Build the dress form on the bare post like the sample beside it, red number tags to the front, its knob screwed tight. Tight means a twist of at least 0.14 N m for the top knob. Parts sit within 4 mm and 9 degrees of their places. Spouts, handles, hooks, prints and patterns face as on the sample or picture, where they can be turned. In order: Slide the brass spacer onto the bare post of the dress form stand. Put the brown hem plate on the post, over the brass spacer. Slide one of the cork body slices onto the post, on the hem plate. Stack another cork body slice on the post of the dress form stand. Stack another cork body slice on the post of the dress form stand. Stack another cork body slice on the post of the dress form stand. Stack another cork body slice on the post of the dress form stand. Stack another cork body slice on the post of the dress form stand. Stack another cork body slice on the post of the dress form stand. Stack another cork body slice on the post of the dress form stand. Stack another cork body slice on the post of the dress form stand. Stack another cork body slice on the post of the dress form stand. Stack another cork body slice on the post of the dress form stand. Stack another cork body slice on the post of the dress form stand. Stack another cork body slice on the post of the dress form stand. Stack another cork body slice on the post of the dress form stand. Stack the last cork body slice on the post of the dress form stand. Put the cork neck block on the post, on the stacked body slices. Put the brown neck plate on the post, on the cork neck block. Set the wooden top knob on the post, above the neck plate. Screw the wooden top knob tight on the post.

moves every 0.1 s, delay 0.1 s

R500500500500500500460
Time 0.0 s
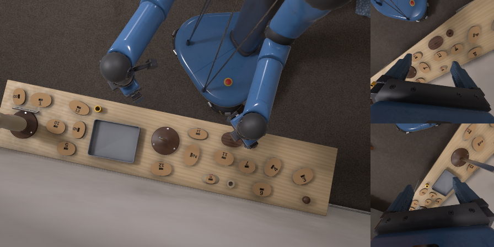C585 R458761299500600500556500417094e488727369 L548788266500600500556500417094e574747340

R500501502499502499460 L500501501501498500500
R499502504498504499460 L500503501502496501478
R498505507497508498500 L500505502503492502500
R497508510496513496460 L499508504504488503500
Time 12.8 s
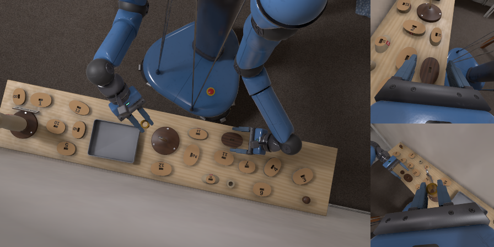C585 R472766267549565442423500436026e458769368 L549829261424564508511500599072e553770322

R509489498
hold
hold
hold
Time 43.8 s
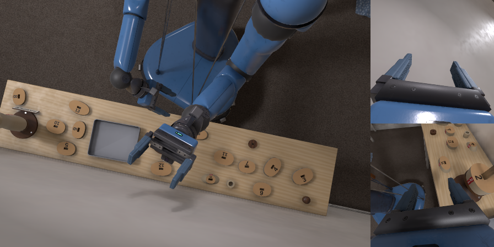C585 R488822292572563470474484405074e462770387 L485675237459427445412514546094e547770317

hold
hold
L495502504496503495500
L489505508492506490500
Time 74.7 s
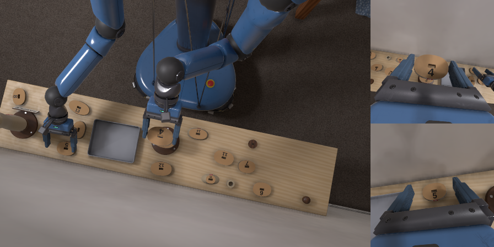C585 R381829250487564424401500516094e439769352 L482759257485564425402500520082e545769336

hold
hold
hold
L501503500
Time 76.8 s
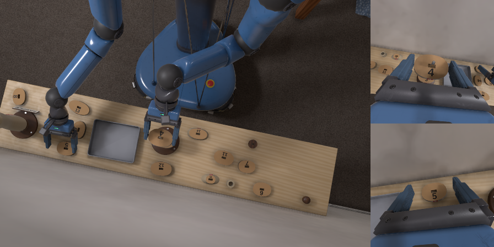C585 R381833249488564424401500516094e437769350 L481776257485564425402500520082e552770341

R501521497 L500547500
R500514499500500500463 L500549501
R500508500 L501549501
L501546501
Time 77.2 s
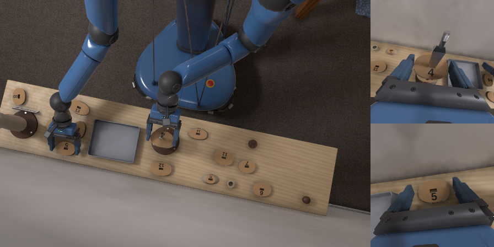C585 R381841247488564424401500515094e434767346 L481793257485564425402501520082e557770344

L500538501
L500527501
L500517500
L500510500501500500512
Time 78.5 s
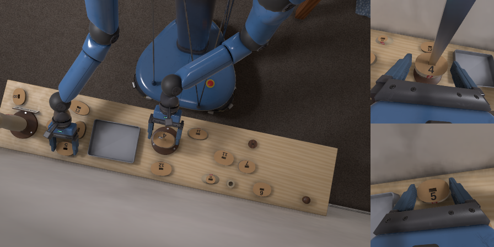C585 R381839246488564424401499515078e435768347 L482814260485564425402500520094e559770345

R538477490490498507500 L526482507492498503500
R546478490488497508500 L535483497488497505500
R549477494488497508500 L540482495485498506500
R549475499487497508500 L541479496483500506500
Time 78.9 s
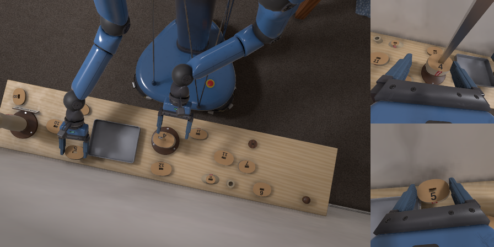C585 R394830243486555418401493512078e444770356 L490807264485557419402498517093e571768351

R547474505487498507500 L535477499483503506500
R545472510487498506500 L528478502485507505500
R543469514487499506500 L517483505487511504500
R541468518488500505500 L506489506489513502500
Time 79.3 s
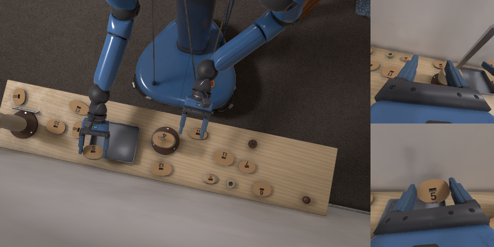C585 R415819244483536408402484511078e450770370 L507798263478534409402494521065e584761365

R537467523489500504500 L496498505492515500500
R532466526489500504500 L490505502495516498500
R528465530489501503500 L486511498497517497500
R524464533489502502500 L483515494498517497500
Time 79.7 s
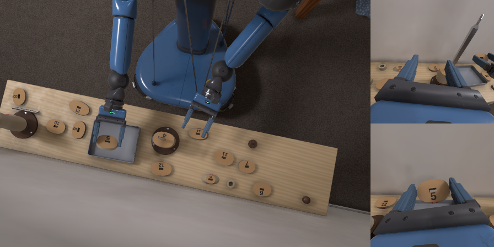C585 R431806254482519403403479514078e450767387 L509794265459521411409496541065e581759376

R519463536490502502500 L484517489499517497500
R514463538491503502500 L486518484499517497500
R508463540492503501500 L491519481499517496500
R502464540492504500500 L495517481499517497500
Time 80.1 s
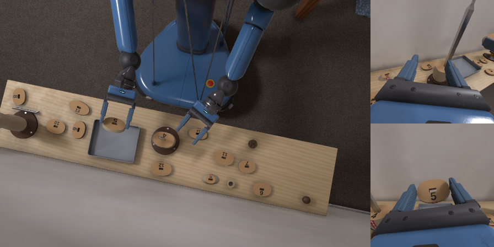C585 R441788271478502403405479521078e440760403 L501802260437521426424503565065e566763374

R495463538493506500500 L502517482501517497500
R490461535494507499500 L507516483502517497500
R486464528496510498500 L511515486504516498500
R483469520499513496500 L513515489505515498500
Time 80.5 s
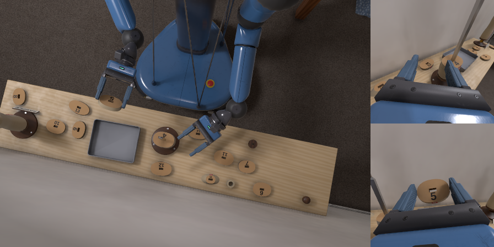C585 R440773286472493404406482529078e424751413 L502809253423524441441506580065e555768360

R485480508503514494500 L511512492505511498500
R490491497507514492500 L507508494505507498500
R498500488509513491500 L503504497
R506506480511510490500
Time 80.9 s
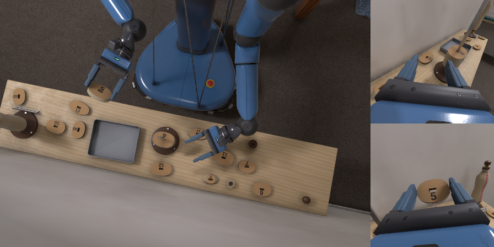C585 R433762293455497411412488545078e415751408 L507815248414530459457501590065e553770346

R514507471513506488500
R521505464513503487500
R528501460512499487500
R532498459512495488500
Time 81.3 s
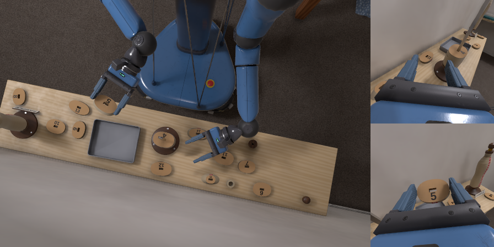C585 R439764281445524420417493555078e427762393 L507815248413531461459500591065e553770346

R536494462512491489500 L500500500500501500500
R540492466511489490500
R544492472510487492500
R546494478510486493500
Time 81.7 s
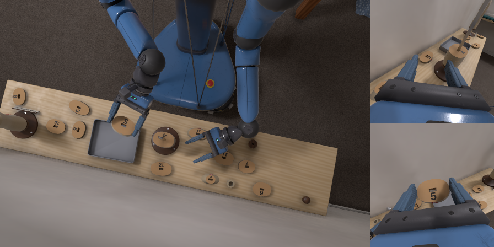C585 R455762264460546421411498545078e442769373 L507815248413531462460500591065e553770345

R546497486509486495500
R545500493509486497500
R535503499508489498500
R523504502506493498500
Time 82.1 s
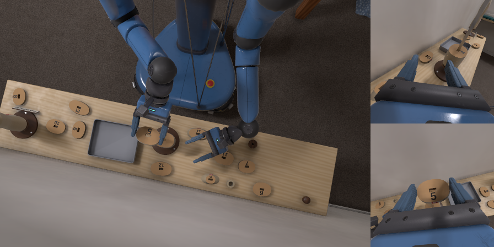C585 R475761257480560423403500525078e450770359 L507815248413531462460500591065e553770345

R512503502503497499500
hold
hold
hold
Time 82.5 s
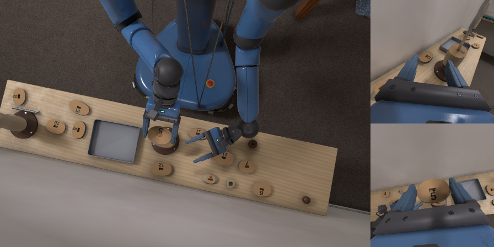C585 R482762258485564425402500519078e452770356 L507815248413531462460500591065e553770345

R500503498
R500507496
R500510497
R500512499
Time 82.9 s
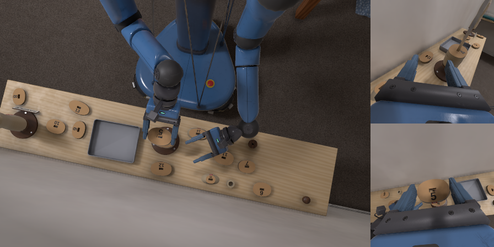C585 R482764257485564425402500519078e452770356 L507815248413531462460500591065e553770345

R499515500
R499518500
R500520500
R500522500
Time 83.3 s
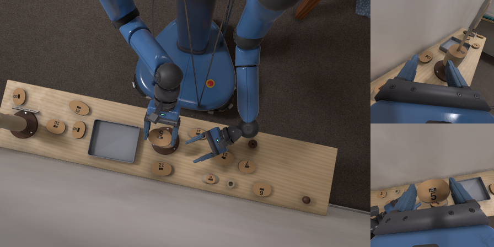C585 R481770257485564425402500519078e450770359 L507815248413531462460500591065e553770345

R500530501
R500537501
R500543500
R500547500
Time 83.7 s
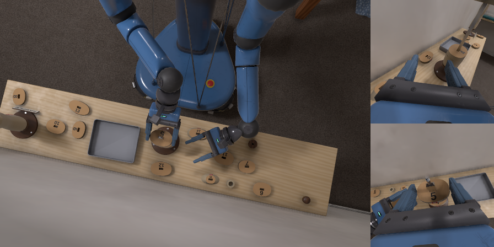C585 R481786257485564425402500519078e447770364 L507815248413531462460500591065e553770345

R499547501
R500544501
R500535500
R500525500
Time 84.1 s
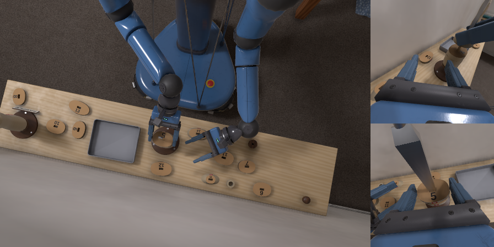C585 R481806257485564425402500519078e445770367 L507815248413531462460500591065e553770345

R500516501500500500500
R500510501500500500512
hold
hold
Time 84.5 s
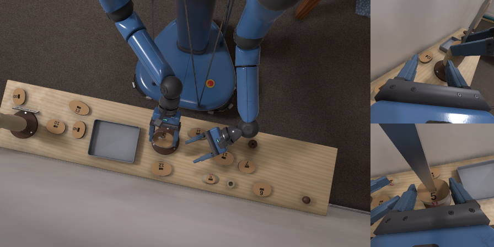C585 R481812257485564425402500519078e445770367 L507815248413531462460500591065e553770345

R500500500
hold
hold
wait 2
R501495506
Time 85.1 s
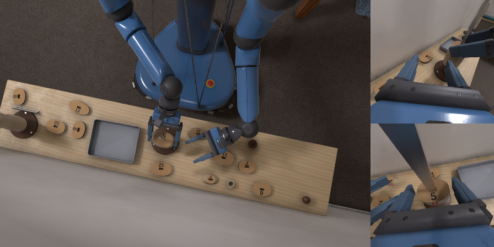C585 R481812257485564425402500519090e445770367 L507815248413531462460500591065e553770345

R503489514
R502484523
R499483528499501500478
R491488525499502500500
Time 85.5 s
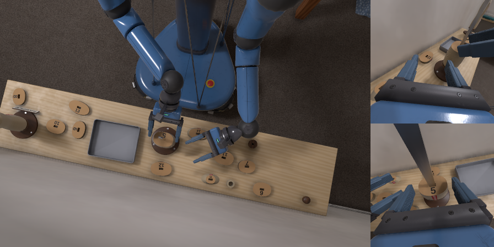C585 R482808262485564425402500519090e442770370 L507815248413531462460500591065e553770345

R482494517497503501500
R471498510494507502500
R462501505491510503500
R459501503488511504500
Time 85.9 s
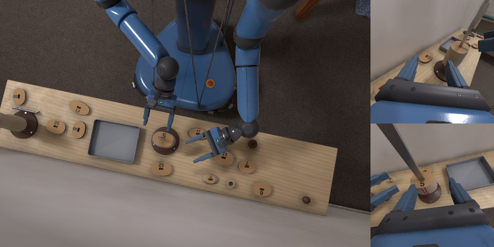C585 R474805271480560423403500525069e435768378 L507815248413531462460500591065e553770345

R459500504487511504500
R459500505486510504500
R460500506484508505500
R464499507483505505500
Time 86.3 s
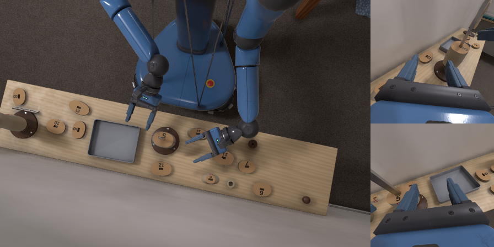C585 R458805272466546418408501538068e432766385 L507815248413531462460500591065e553770345

R468498507483501504500
R474501505485497503500
R482506503489493503500
R489514499495490502500
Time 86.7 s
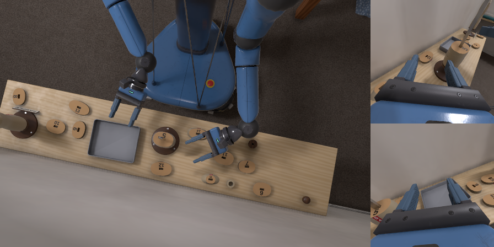C585 R442805274461520410409506541068e433763394 L507815248413531462460500591065e553770345

R492523495501489501500
R490527489507490500500
R486527483511491500500
R478523480513492500500
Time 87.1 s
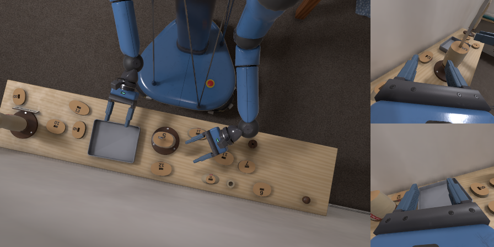C585 R438813273473518405404505528068e444763397 L507815248413531462460500591065e553770345

R470521480514494499500
R461517483514496499500
R455513488514496500500
R451511497514497499500
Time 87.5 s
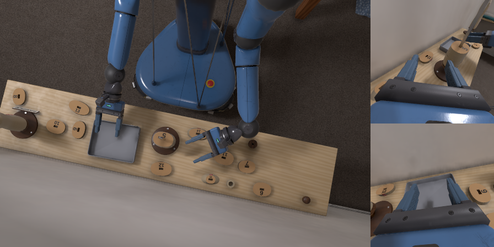C585 R424823263483539409402501518068e454767386 L507815248413531462460500591065e553770345

R450510504514498498500
R452508511513498498500
R458507516512499498500
R469505515509500498500
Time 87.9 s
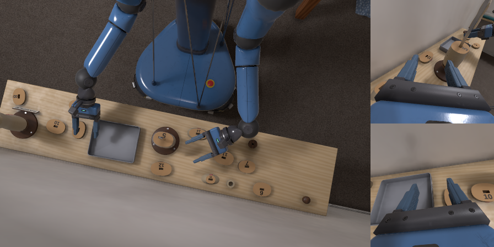C585 R403828264488556418401499514068e455769373 L507815248413531462460500591065e553770345

R480503511506500499500
R490501505
hold
R501500500
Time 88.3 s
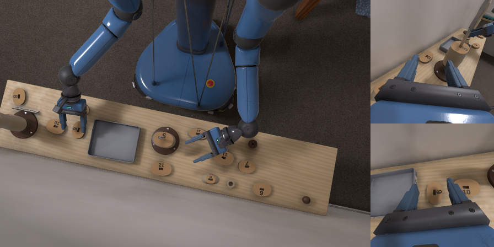C585 R393829268490564424401500513068e453770368 L507815248413531462460500591065e553770345

hold
hold
hold
R500507498
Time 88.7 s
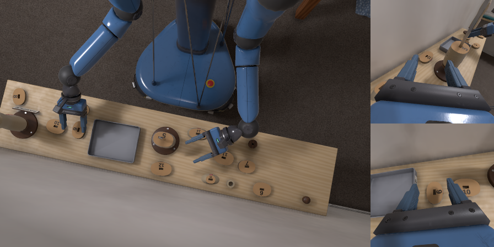C585 R393829268489564424401500513068e453770368 L507815248413531462460500591065e553770345

R499516496
R499522495
R499524496
R499521498
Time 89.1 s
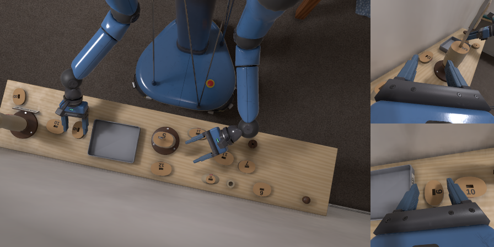C585 R393835267489564424401500513068e451770366 L507815248413531462460500591065e553770345

R499515499
hold
R501501501
hold
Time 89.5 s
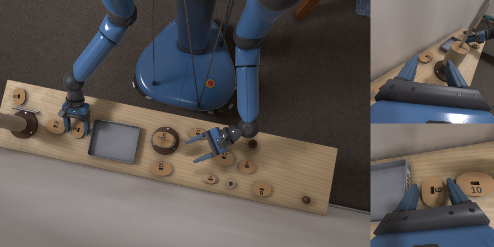C585 R392842266489564424401500513068e448770363 L507815248413531462460500591065e553770345

R500500500500500500465
hold
hold
hold
hold
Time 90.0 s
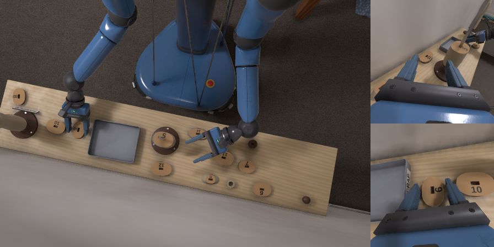C585 R393842266489564424401500513054e448770363 L507815248413531462460500591065e553770345

hold
hold
hold
R500491500
R499481498
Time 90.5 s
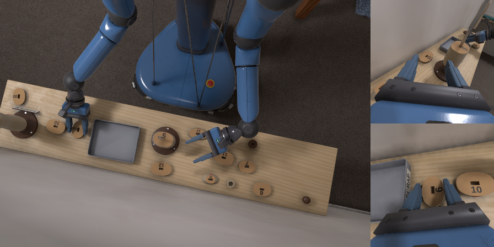C585 R393842266489564424401500513052e448770363 L507815248413531462460500591065e553770345

R494470493496501503500
R488461488491502506500
R483457484488503508500
R479455482486504510500
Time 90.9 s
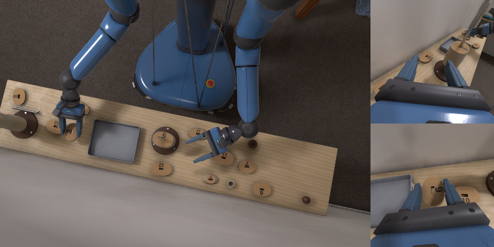C585 R389827262484556419401495516052e450770365 L507815248413531462460500591065e553770345

R478454483485505510500
R478453486485506510500
R478452490486507510500
R478451493487508510500
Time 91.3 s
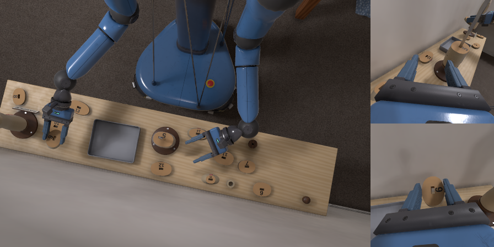C585 R381810256473537411404486524052e450770365 L507815248413531462460500591065e553770345

R478450496487508510500
R479450498487509510500
R478450502487510509500
R478451506487511508500
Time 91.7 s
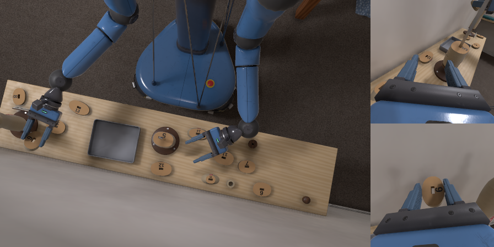C585 R370785254455511411412478542052e450770365 L507815248413531462460500591065e553770345

R479452509488512507500
R481455510489512506500
R485466509492510504500
R490478506494507502500
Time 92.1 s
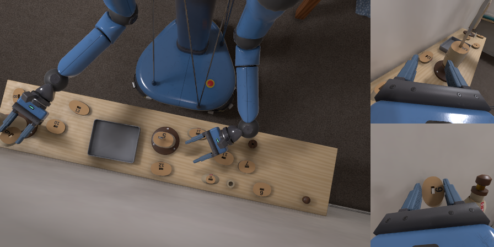C585 R361766257441492420422479560052e449770364 L507815248413531462460500591065e553770345

R493483505495506502500
R493485505496506502500
R493486505497505501500
R491482507496507500500
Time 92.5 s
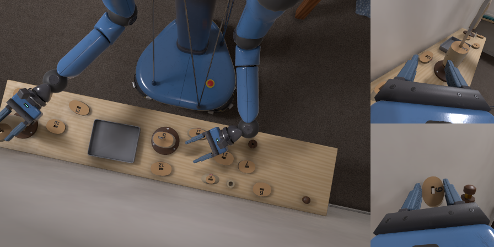C585 R357759260434485427429482568052e448770364 L507815248413531462460500591065e553770345

R487474512494512500500
R485471514493515498500
R486474515492516497500
R488479515492517496500
